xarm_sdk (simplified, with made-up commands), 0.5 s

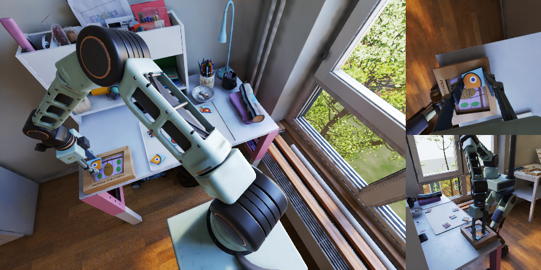R 454 407 66, 8 2 -100, 100 5 8, 56. Base. Head -22 55. Camera -13 108 728, 53 -21 -82, -37 -93 0
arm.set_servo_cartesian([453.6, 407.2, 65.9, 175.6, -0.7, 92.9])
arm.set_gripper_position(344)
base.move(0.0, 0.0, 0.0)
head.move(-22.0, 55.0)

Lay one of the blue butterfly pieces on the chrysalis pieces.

arm.set_servo_cartesian([454.5, 408.9, 61.8, 175.5, -0.7, 93.0])
arm.set_gripper_position(322)
